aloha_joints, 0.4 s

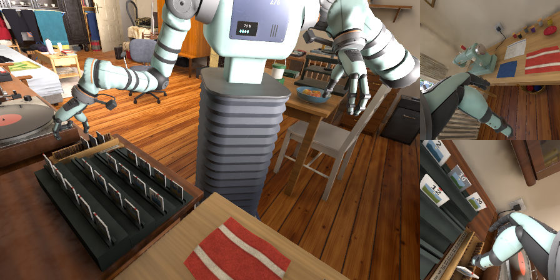R joints -16 17 35 119 28 -99 51, 219 -572 875, -20 -15 -97, 58 -82 1, 40, tips 13 3 104, 13 75 105, 5 37 62. L joints 49 40 -42 136 94 -147 131, 388 114 1060, 0 0 -100, -100 0 0, 81, tips 13 10 103, 18 -89 104, 3 -90 105. Torso joints 328. Base. Camera 807 -256 1217, -84 15 -52, 13 99 7
[0.858, 0.695, -0.725, 2.368, 1.637, -2.560, 2.292, 1.00, 0.013, 0.010, 0.103, 0.018, -0.089, 0.104, 0.003, -0.090, 0.105, -0.280, 0.288, 0.605, 2.069, 0.485, -1.725, 0.891, 0.49, 0.013, 0.003, 0.104, 0.013, 0.075, 0.105, 0.005, 0.037, 0.062, 0.328, 0.000, 0.000, 0.000]

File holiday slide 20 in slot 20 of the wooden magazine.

[0.855, 0.693, -0.725, 2.366, 1.632, -2.559, 2.288, 1.00, 0.013, 0.010, 0.103, 0.018, -0.089, 0.104, 0.003, -0.090, 0.105, -0.433, 0.599, 0.588, 1.904, 1.039, -1.274, 0.269, 0.50, 0.012, 0.003, 0.104, 0.013, 0.075, 0.105, 0.005, 0.037, 0.062, 0.329, 0.000, 0.000, 0.000]
